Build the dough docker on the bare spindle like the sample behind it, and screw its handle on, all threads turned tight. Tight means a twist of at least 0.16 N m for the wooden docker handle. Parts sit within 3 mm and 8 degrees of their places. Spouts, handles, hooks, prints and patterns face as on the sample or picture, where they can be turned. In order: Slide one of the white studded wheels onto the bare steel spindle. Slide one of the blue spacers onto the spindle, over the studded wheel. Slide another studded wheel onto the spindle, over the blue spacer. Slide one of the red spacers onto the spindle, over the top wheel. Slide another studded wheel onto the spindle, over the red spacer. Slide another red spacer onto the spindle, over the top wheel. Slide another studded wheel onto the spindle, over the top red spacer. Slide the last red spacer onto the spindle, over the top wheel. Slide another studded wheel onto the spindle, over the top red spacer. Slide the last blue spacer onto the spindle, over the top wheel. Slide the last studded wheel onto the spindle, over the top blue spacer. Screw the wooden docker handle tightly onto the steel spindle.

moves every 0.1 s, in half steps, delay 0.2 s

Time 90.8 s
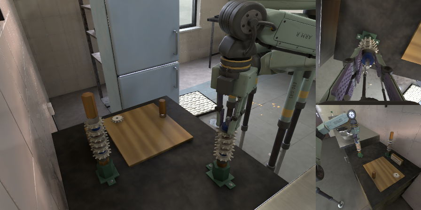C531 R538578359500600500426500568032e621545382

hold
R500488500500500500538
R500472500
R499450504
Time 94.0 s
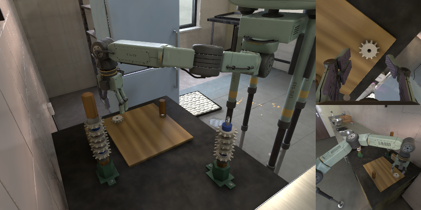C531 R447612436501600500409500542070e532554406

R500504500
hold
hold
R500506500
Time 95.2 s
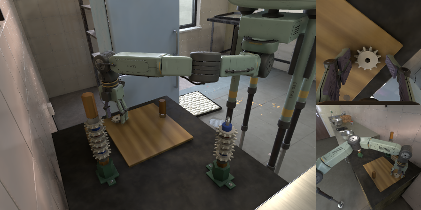C531 R447622436500600500409500542066e532558405

hold
hold
hold
R500500500500498500495
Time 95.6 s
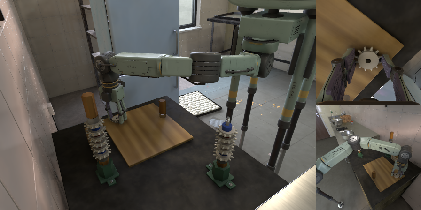C531 R447622436500600500409500542053e532558405

hold
hold
R500488500
R501472499
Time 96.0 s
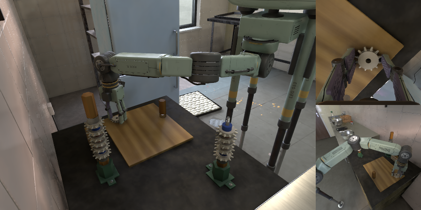C531 R447622436500600500409500541053e532558405

R506446494
R512424490
R529416478
R547418465501498499500
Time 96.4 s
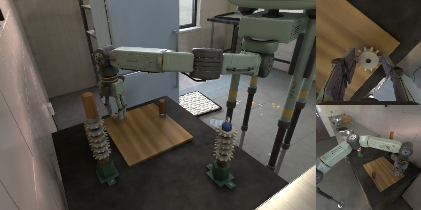C531 R448611435500600500409500541053e533553405

R564430453501496499500
R574442446500496500500
R579456443501496499500e574482451
R579462440500494497500e574498451
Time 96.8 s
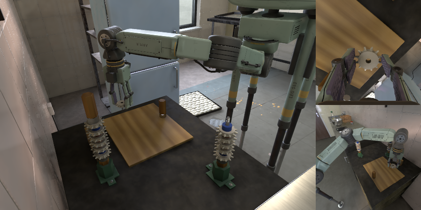C531 R461596426499600500408499539053e547544397

R579464440
R583462438500496497500
R585462437501494499500
R583462438501494499500
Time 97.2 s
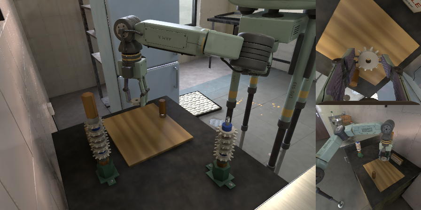C531 R478587413500600500407500536053e564542387

R580464438500496497500
R583462438499496499500
R582464440500496500500
R579464440501494499500
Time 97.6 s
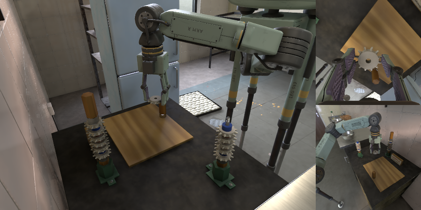C531 R496579400499600500405500532053e583539382

R580462438
R580464438499496499500
R580468436499494499500
R582470431501494499500e571486512
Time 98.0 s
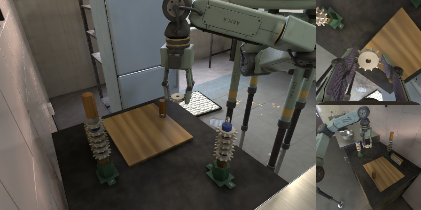C531 R514571387499600500404499529053e600539381

R576478429501494499500e565486515
R572486425499494499500e557500510
R563498422499494499500e544512503
R549506428500494500500e530514501
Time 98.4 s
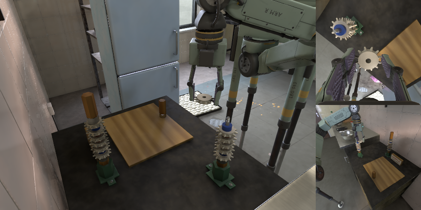C531 R531566371500600500403500525053e614538383

R533508448
R519506468499498499500
R509504484
hold
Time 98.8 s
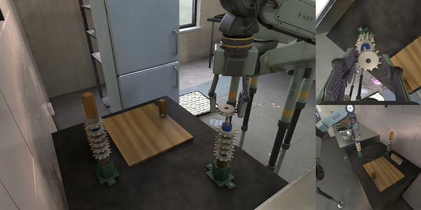C531 R539567359500600500402500522053e619540383

hold
hold
R499508501
R500518500
R500526500
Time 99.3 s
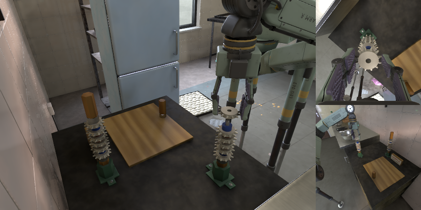C531 R539568359500600500402500522053e619541383

R500530500
R500530500
R500524500
R500512500
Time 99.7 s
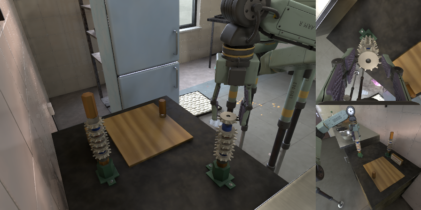C531 R539574359500600500402500522053e621544382

hold
hold
R500500500500500500510
R500500500500500500509
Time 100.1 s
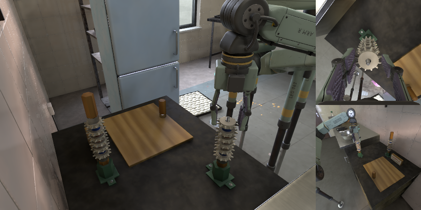C531 R539575359500600500402500522053e621544382

hold
R500498500
hold
hold
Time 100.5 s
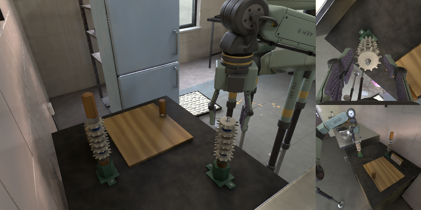C531 R539575359500600500402500522062e621544382

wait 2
R500488500
R499474501
R496456507500502500500
R492446517
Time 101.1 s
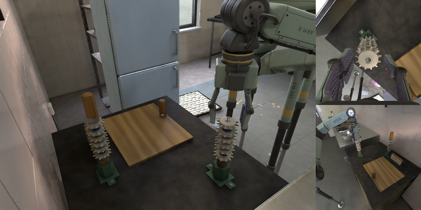C531 R539573359500600500402500522062e620543383

R478454543500506500500
R465472566500510500500
R457494583500512500500
R453506590500512500500e473484502
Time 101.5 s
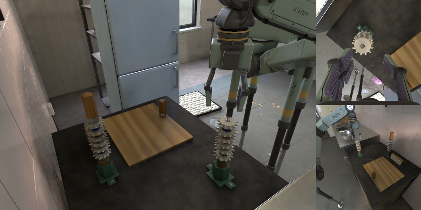C531 R534563368500600500403500526062e616538384

R451514592501512499500e469486501
R453518590503512500486e463492498
R451524592501512501500e460494498
R453526590501510501500
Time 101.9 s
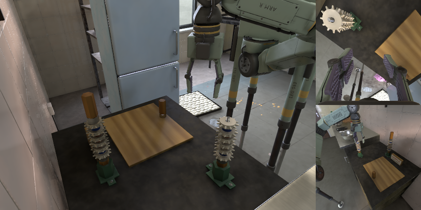C531 R524566388500600500406500535062e609535384

R453528593500510500500
R453528590500512500500e438510493
R453526590501512501500e428522489
R454526589501510501500e429514496
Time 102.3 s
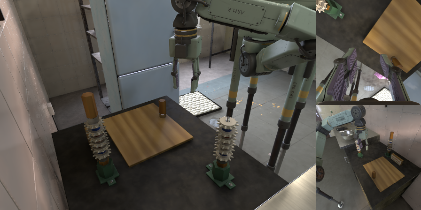C531 R514572408500600499410501543048e597535384

R453530590501510501500e428502506
R454534589501512501500e420516506
R456546585501512501500e415536502
R461558576503512500500e424534505
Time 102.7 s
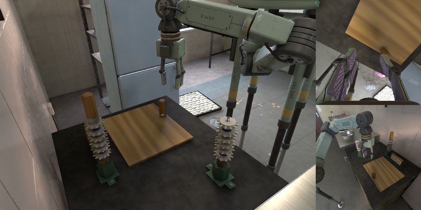C531 R504578427500600499413500550048e581537384

R470566557500512500500e446526504
R481566537500510500500
R491556519501506501500
R497536506
